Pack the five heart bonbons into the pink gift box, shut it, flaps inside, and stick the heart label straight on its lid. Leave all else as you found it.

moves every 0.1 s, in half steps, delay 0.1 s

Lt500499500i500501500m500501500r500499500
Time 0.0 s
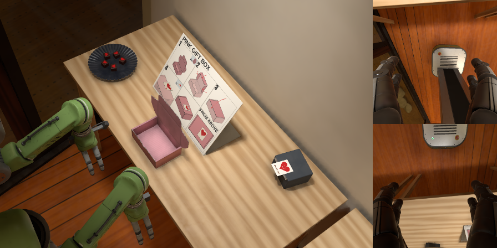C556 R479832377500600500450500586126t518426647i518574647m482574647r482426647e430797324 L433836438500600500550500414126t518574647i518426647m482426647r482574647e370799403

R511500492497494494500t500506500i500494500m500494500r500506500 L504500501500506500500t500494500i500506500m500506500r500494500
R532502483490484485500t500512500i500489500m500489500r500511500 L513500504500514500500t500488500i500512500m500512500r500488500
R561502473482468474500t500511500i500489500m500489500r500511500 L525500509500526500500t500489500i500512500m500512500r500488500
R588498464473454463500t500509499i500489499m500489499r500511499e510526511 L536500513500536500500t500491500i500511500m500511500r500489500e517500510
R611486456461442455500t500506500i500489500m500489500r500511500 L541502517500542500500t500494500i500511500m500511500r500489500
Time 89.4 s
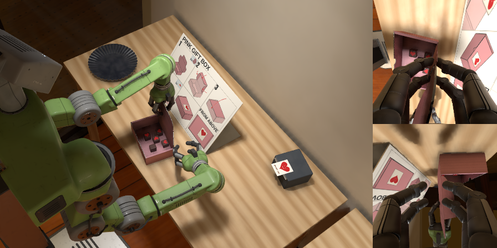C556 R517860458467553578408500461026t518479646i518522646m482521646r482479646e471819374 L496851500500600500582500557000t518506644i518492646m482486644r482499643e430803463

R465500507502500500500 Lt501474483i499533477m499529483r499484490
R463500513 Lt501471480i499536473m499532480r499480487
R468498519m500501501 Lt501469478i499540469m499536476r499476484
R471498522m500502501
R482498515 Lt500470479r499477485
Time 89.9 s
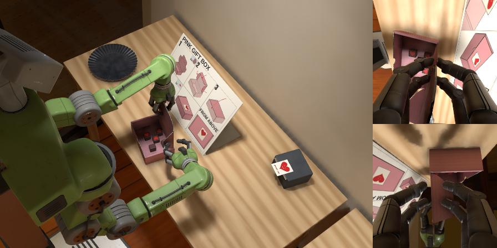C556 R509860461467553578408500461026t518479646i518521646m482519646r482479646e464820371 L496851500500600500583500556000t519506644i518492645m482486644r482498643e430803463

Rm500503501 Lr499478485
Rm500503501
Rm500504501
R498500502
R499502510m500503501
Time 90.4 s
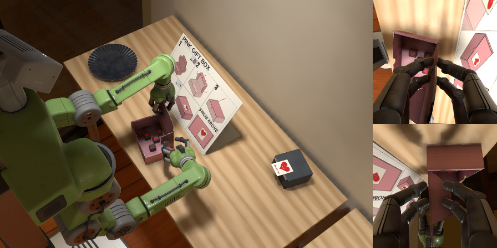C556 R507860463467553578408500461026t518479646i518522646m482521646r482479646e464820371 L496852500500600500582500557000t518506644i518492645m482486644r482498643e430803463

R500504518
R499504524500502500500
R495504525
R494502515 Lt500475484i499534477m499529484r499485492
Rm500499500 Lt500478487i499530481m499524487r499490495
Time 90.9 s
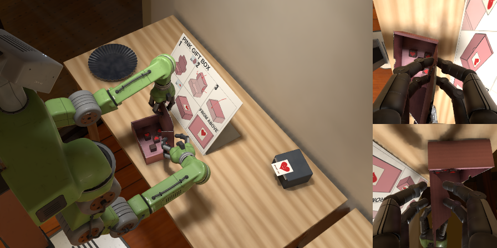C556 R507862468467553578408500462026t518479646i518521646m482523647r482479646e466821373 L496852500500600500582500557000t518506644i518492645m482486644r482498643e430803463

Lt500477486i499530481m499524487r499490495
Li499530481m499524487r499489494
R500498500t500502500i500498500r500502500
R501498508t500504500i500496500m500499499r500505500
R502498518i500496500
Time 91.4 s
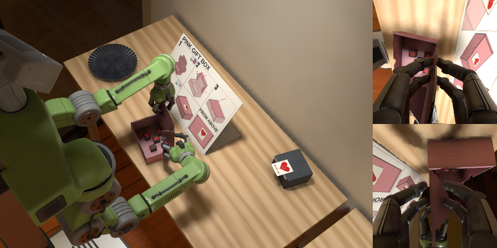C556 R507861468467553578408500462025t518480646i518521646m482523647r482480646e466821373 L496851500500600500582500557000t518506644i518492646m482486644r482499644e430803463

R505500522t500504500i500495500r500505500
R505498522t500504500i500495500r500505500
R502498518t500504500m500500501r500505500
R500498514t500504500i500495500m500501500r500505500
Rt500504500i500495500r500505500
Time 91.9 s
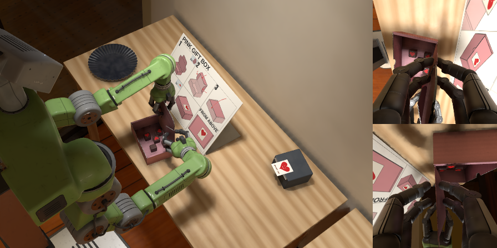C556 R508861474467553578408500462012t518486646i518515646m482523647r482487647e469820376 L496852500500600500582500557000t518506644i518492646m482487644r482500644e430803463

Rt500504501i500501500m500499500r500505500 Lt500474483i499534477m499527485r499483491
R498500500t500504501r500505500 Lt500471480i499537473m499530481r499478487
R496500501t500504500i500502500m500499500r500505500 Lt500469478i499540469m499534478r499474483
Rt500505500m500500499r500504500
Rt500507496i500488495m500487496r500510495 Lr499476484
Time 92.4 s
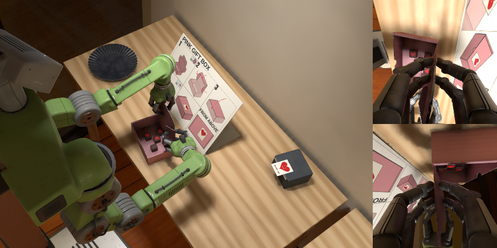C556 R508862474468553579408500462006t518493647i518515647m482523647r482494647e469820377 L496852500500600500582500557000t519505644i518492645m482487644r482499644e430803463

R496500501t500516491i500474487m500473489r500522486 Lt500472481i499538472m499531481r499479487
Rt500517489i500470484m500470487r500525483 Lt500477486i499531480m499523488r499488494
R500498500500496500500t500518489i500470483m500474487r500526482 L498498500500496500500t500475484i499534477m499527485r499485492
R504498501500492500500t500518489r500526482 L498498500500492500500t500471480i499537473m499530481r499480488
R511498507500486500500t500519488i500470482m500474487r500527481 L498498500500486500500t500469477i500540469m499534478r499476484
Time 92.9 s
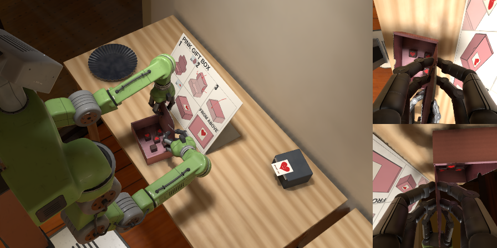C556 R508862475465553578409500459000t518496645i518510645m482515644r482498644e470820378 L496851500500600500581500559000t519506644i518492646m482487644r482499644e430803463

R515498508500482498500i500469482m500473486r500528481 L498500500500482500500
R519498509500478498500t500520488i500468481r500529480 L498498500500478500500t500470479
R520498511500476500500t500520487i500468480m500472485r500529479 L498498498500476500500
R516498510500480500500t500521486i500467479m500471484r500530478 L498498498500478500500
R511498507500484500500t500522485i500465477m500469482r500532476 L498498498500482500500t500472481i500538472m499531481r499480488
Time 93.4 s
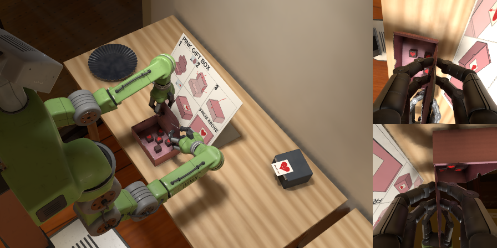C556 R512862477453553571417500444000t518496645i518510645m482514644r482498644e480817385 L496852500500600500570500571000t519505644i518492645m482487644r482499643e430803463

R507498505500488498500i500464476m500468481 L496498499500488500500t500476485i499532479m499525486r499487493
R504496501500492498500t500523485m500467481r500533475 L496496499500492500500t500474482i500535475m499529483r499483490
R500498500t500524484i500463475m500467480r500534474 Lt500470479i500539471m499532480r499478487
Rt500525483i500461473m500465478r500536472 Lt500469477i500540468m499534477r499476484
Lm499534478
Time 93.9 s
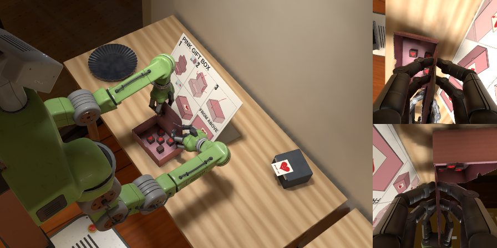C556 R514862479448553567421500438000t518497644i518510645m482514644r482498644e486814390 L496851500500600500564500577000t518505644i518492646m482487644r482499644e430802463

Rr500535472 Lt500470479
Lt500476485i500533478m500527485r500482489
L496498499t500492496i500512494m500510496r500494497
L495498497t500501500i500499500m500499500r500501500
L493498495t500501500m500499500r500501500
L493498493t500501500i500499500m500499500r500501500
L491498493t500501499i500499499m500499499r500501499
L491496493500504500500t500505500i500494500m500495500r500507500
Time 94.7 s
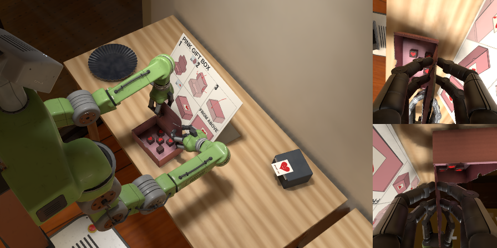C556 R514862478448553567422500438000t518497644i518510645m482514644r482499644e486814390 L495851499500600500564500577004t518509645i518489646m482483645r482502645e429803462

L488488500500514500500t500514501i500486500m500487501r500521501
Rm500464477 L485474506500524500500t500516501m500484501r500524501
L489454510500526500500t500511501m500491501r500520501
L499436506500522500500t500503501i500497501m500499501r500507501
L512422496498512502500m500504501r500499501
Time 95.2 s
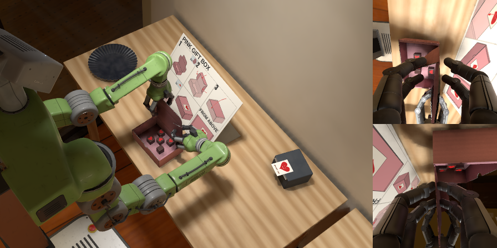C556 R514862478448553567421500438000t518497644i518510645m482514644r482498644e486814390 L493846500500600500574500567033t518525646i518476646m482469646r482525646e428801462

Re502500500 L524416487497504505500i500501500m500505500e534424510
Re502502502 L542424486495500507500t500499500m500505500e548410514
R500498498500500500500e502502502 L557444492495500507500m500504500e559412520
L569476505495500507500
L571504515497500505500
